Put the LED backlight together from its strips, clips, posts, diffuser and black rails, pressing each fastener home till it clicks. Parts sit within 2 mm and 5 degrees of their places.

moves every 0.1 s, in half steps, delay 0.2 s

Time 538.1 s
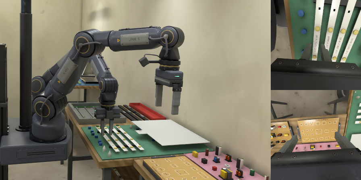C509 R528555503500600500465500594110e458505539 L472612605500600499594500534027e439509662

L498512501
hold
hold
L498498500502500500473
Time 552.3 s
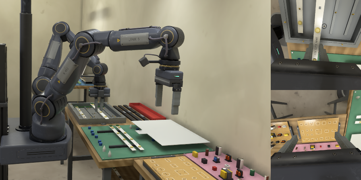C509 R528555503500600500465500594110e459505538 L453601682500600500594500534017e394494702

L462500602
L460500599
L461500594
L468500583
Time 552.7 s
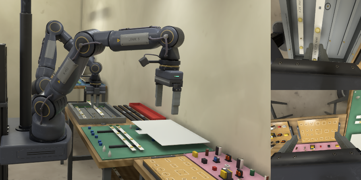C509 R528555503500600500465500594110e459505539 L445601704500600500594500534017e383493702

L478500558
L485500536
L492500517
hold
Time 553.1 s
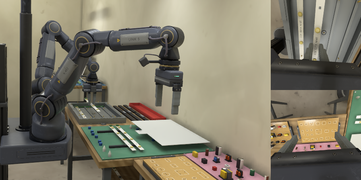C509 R528555503500600500465500594110e459505539 L438601722500600500594500534017e380493703

hold
hold
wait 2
L498500500
hold
